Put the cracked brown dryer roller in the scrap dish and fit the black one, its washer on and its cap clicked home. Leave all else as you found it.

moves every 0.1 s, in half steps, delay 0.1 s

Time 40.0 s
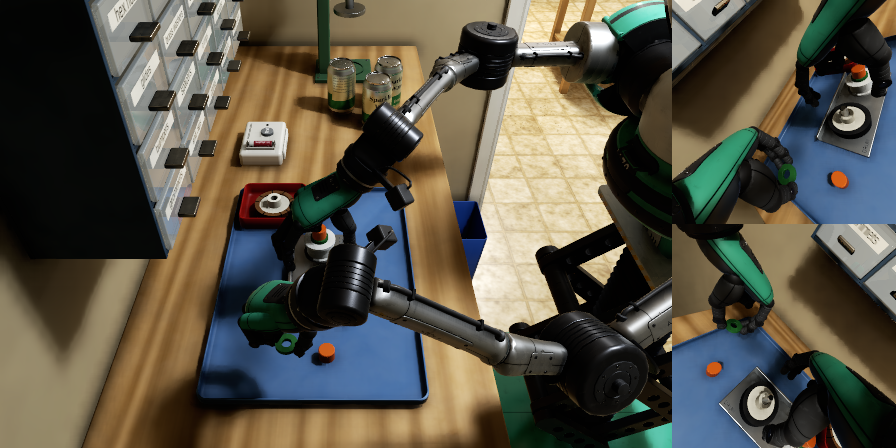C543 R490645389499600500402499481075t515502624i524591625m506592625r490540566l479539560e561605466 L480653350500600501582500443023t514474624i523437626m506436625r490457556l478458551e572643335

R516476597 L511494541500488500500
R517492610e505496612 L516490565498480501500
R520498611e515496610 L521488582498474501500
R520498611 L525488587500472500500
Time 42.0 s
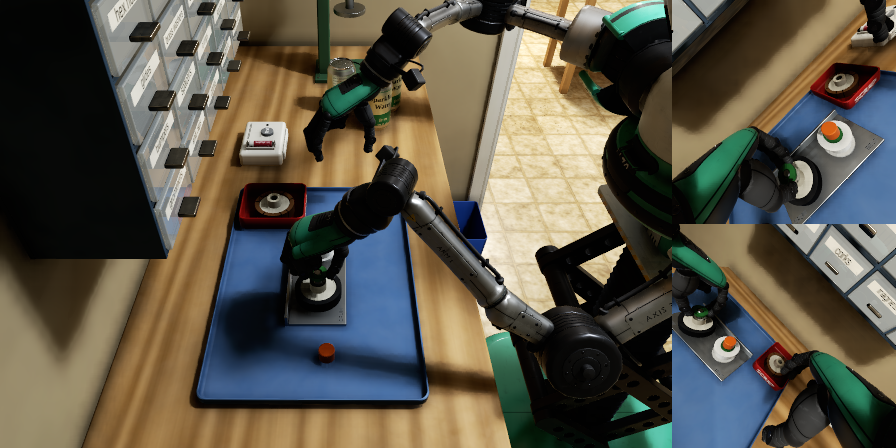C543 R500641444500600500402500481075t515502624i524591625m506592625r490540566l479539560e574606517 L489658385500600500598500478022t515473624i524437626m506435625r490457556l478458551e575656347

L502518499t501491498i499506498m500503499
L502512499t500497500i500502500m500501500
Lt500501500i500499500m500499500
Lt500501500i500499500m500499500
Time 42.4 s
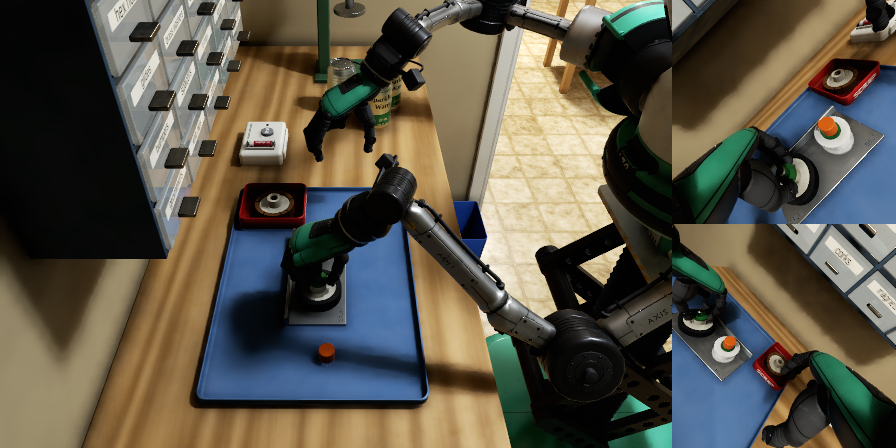C543 R500641444500600500402500481075t515502624i524591625m506592625r490540566l479539560e574606517 L489660385500600500597500478024t515475625i524436626m506434625r490457556l478458551e576657347

Lt500502500i500498500m500498500
Lt500502500i500498500m500498500
Lt500505500i499494500m500495500r500501501l500501501
Li500492499m500495500r500501502
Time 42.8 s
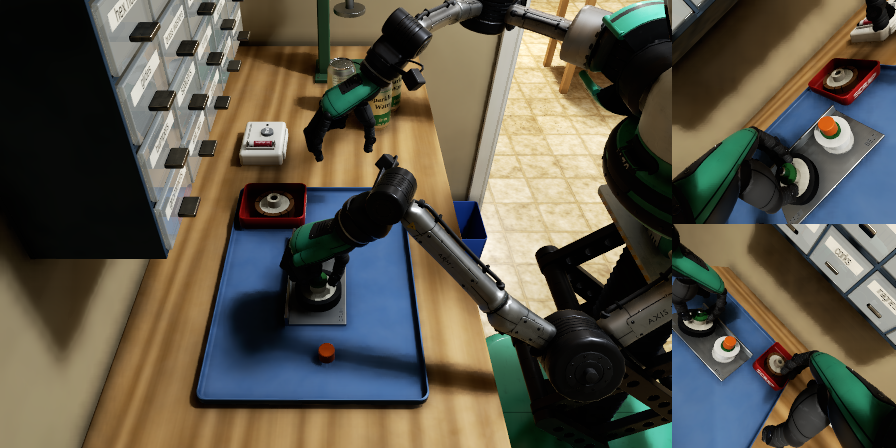C543 R500641444500600500402500481075t515502624i524591625m506592625r490540566l479539560e574606517 L489660384500600500598500478031t515477625i524432626m506431625r490457556l478458551e576657347

Lt500502500i500494499m500496500r500502506l501502505
Li500498499r500501504l501501504
Lr500501506l501501506
Lr500501505
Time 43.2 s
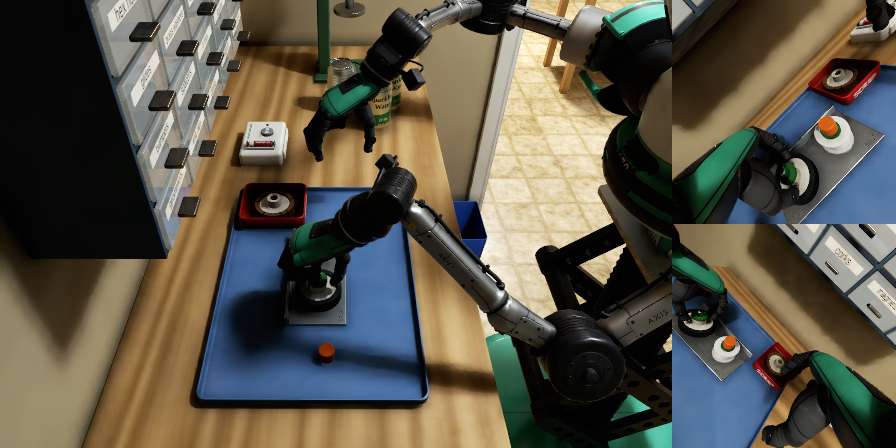C543 R500641444500600500402500481075t515502624i524591625m506592625r490540566l479539560e574606517 L489660385500600500598500478037t515479625i523427625m506427625r490459562l479460556e576657347

Lr500501503l500501503
Lr500500502
Ll500500501
L501498502
L501488502
L500476500
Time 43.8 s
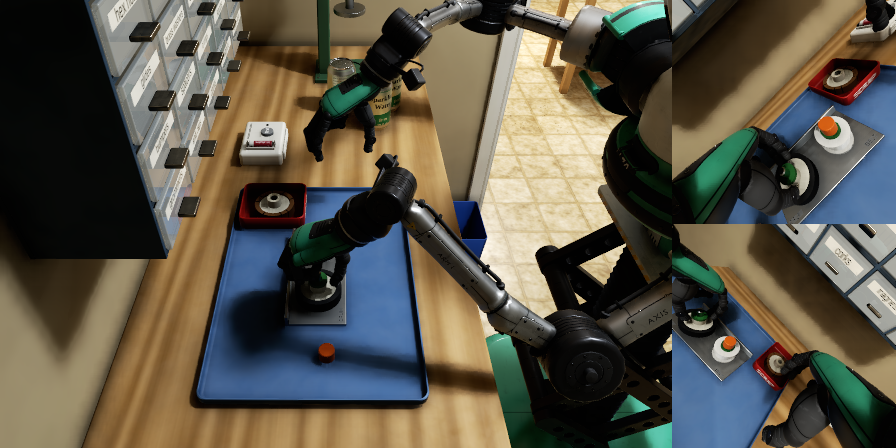C543 R500641444500600500402500481075t515502624i524591625m506592625r490540566l479539560e574606517 L489660385500600500597500478037t515479625i523427625m506427625r490460566l479461559e576657347

L500464500
L502458495
L506462472
L509474444
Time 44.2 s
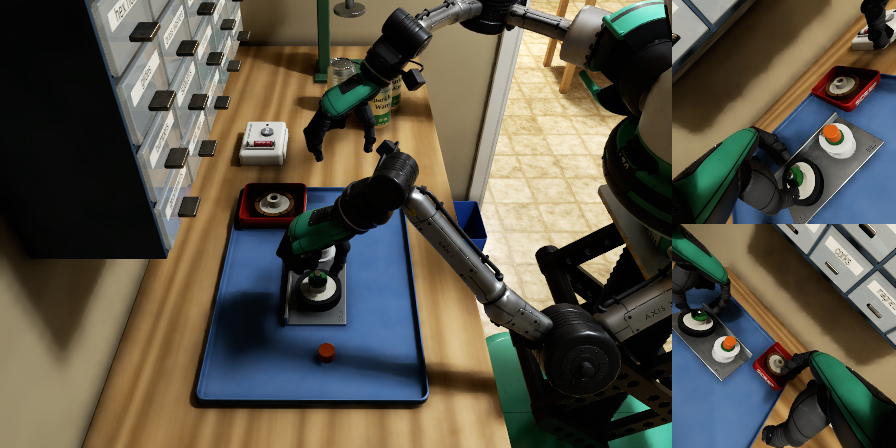C543 R500641444500600500402500481075t515502624i524591625m506592625r490540566l479539560e574606517 L490652384500600500597500478037t515479625i523427625m506427625r490459566l479461559e574654347

L513490421
L514506410
L513524412
L514538423
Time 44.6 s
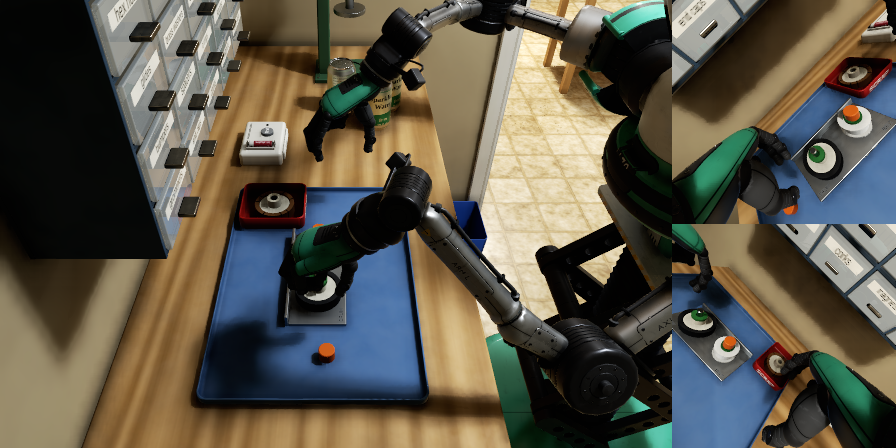C543 R500641444500600500402500481075t515502624i524591625m506592625r490540566l479539560e574606517 L492651367500600500598501478037t515479625i523427625m506427625r490459566l479461559e579655337

L510544450
L503542477
L501526493
hold
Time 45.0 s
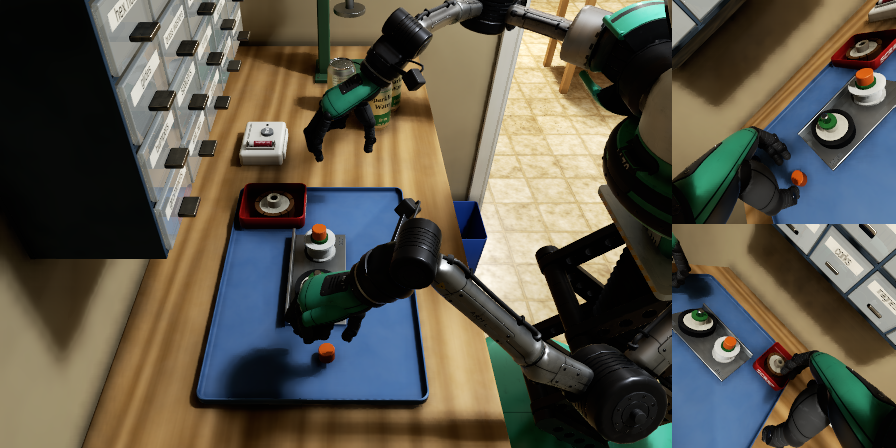C543 R500641444500600500402500481075t515502624i524591625m506592625r490540566l479539560e574606517 L494661357500600501597500478037t515479625i523427625m506427625r490459566l479461559e584659334

L500500500
hold
L500502500t500497500i500502500m500502500
L496516502t500495499i500501500m500502499
L494532502t501489498i500504500m500505499r500500498l500500498
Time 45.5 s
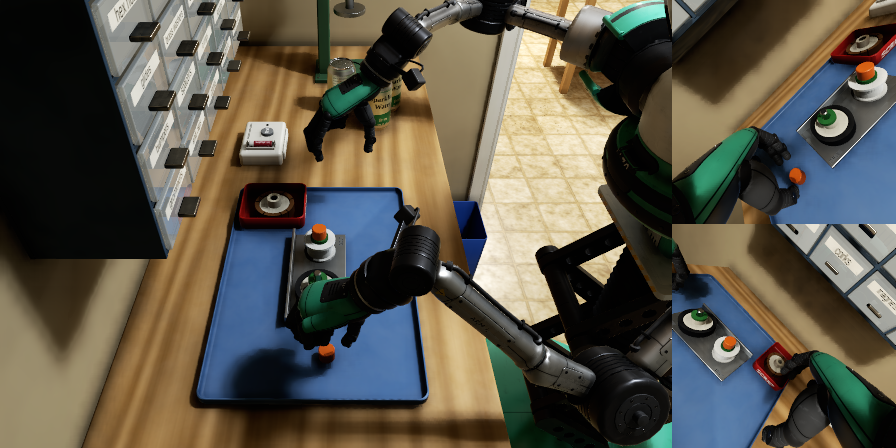C543 R500641444500600500402500481075t515502624i524591625m506592625r490540566l479539560e574606517 L493662357500600500598500478033t515477624i523428625m506429625r490459566l479461559e585660334

L497540503t500498500i501500500m500501500r499500500l501500500
L499536503t500494499i500503499m500503499r500500499l500500499
L500522500t500505501i500499500m500498501r500500501l500500501
Li500500501
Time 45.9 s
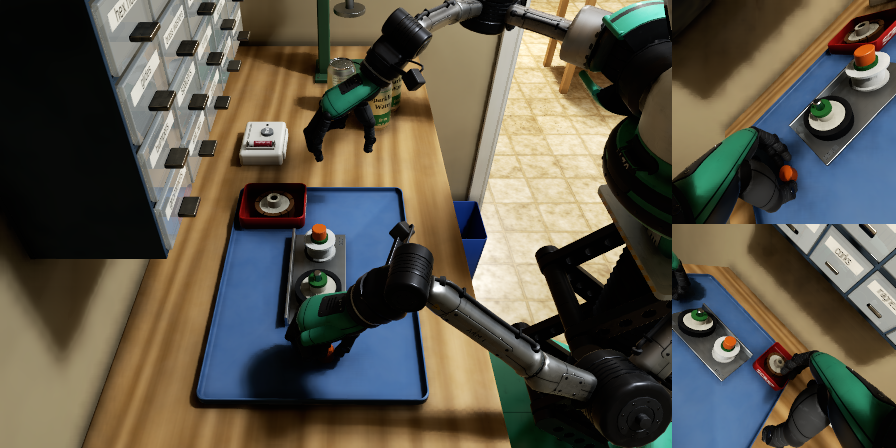C543 R500641444500600500402500481075t515502624i524591625m506592625r490540566l479539560e574606517 L493669358500600500597500478025t515471624i524431625m506431625r490460565l479461559e587662334

Li500499501m500498501
Lt500498500i500502500m500503500
Lt500495500i500506500m500506500
hold
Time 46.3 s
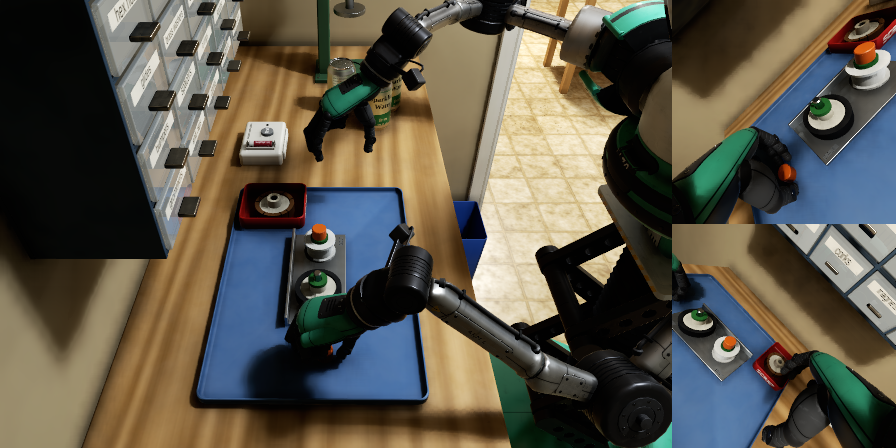C543 R500641444500600500402500481075t515502624i524591625m506592625r490540566l479539560e574606517 L493670358500600500598500478026t515473624i524432626m506433626r490460566l479461559e587662334

Lt500496500i500505500m500505500
Lt500496500i500506500m500506500
Lt499501500i500506500m500503500
Li500506500m500500499
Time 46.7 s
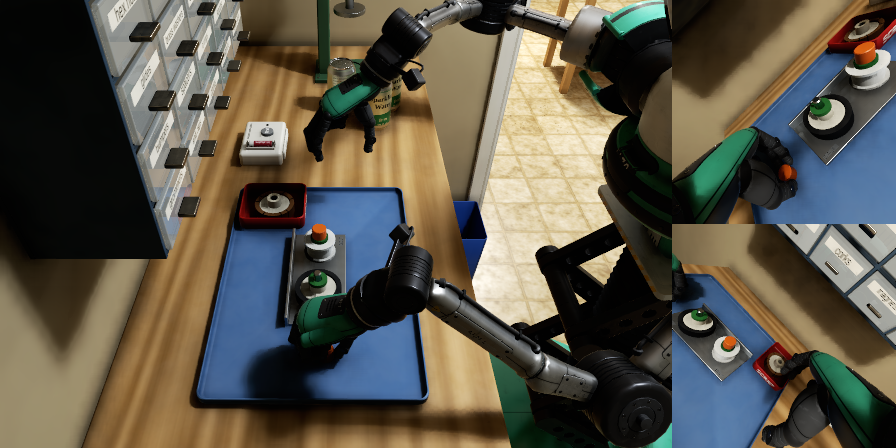C543 R500641444500600500402500481075t515502624i524591625m506592625r490540566l479539560e574606517 L493669358500600500598500478018t515471625i524439626m506437626r490460566l479461559e587662334

Lt500494498i499503499m500504498
Lt502482495i499505498m500508497r500500498l500500498
Lt502481495i499505497m500509497r500500497l501500497
Lt502481494i499508497m500509496
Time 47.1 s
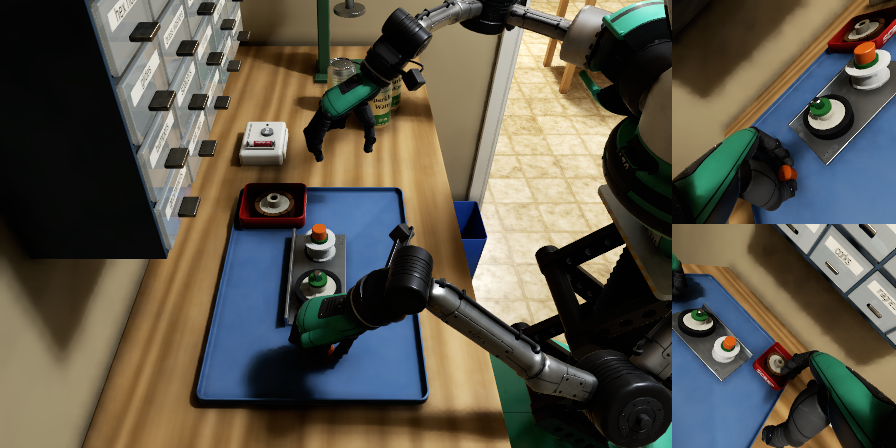C543 R500641444500600500402500481075t515502624i524591625m506592625r490540566l479539560e574606517 L493670358500600500598500478015t516469624i524440625m506438625r490460564l479461558e587662334

L501496502t501481494i498509497m499511496r500500497l501499497
L500476500r500500497
L501450502l500500498
L499424509r500500497l500500498
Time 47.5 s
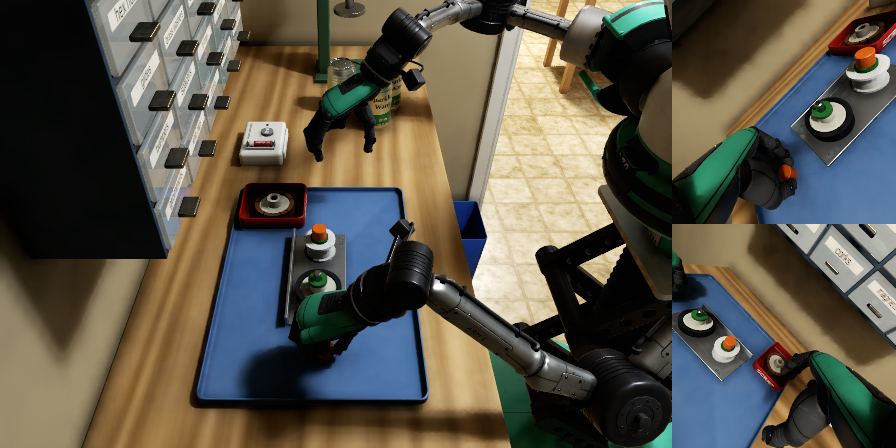C543 R500641444500600500402500481075t515502624i524591625m506592625r490540566l479539560e574606517 L493664358500600500598500478015t516469624i524440625m506438626r490460561l479460555e585660334

L498410520
L495422550r500499497l500499498
L490448580
L488474596
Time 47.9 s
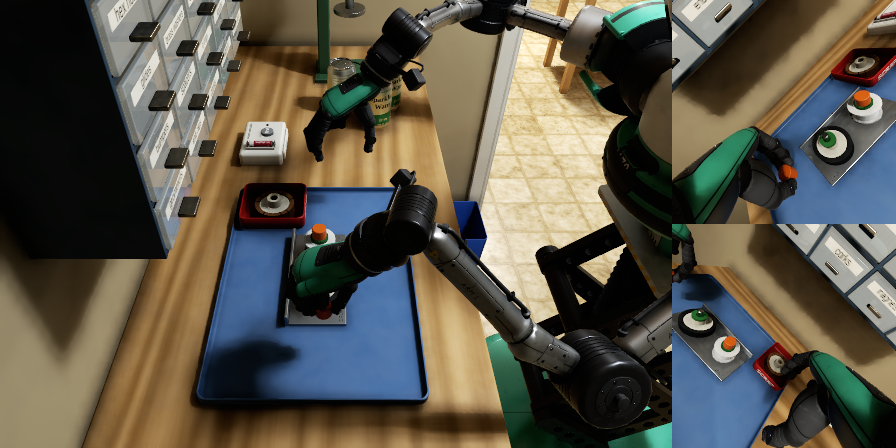C543 R500641444500600500402500481075t515502624i524591625m506592625r490540566l479539560e574606517 L491649368500600500597500478015t516469624i524440625m505439626r490459557l479459552e576653339

L488492596r499499499l500499499
L491512573
L494526544
L498520520m500510495r500499499
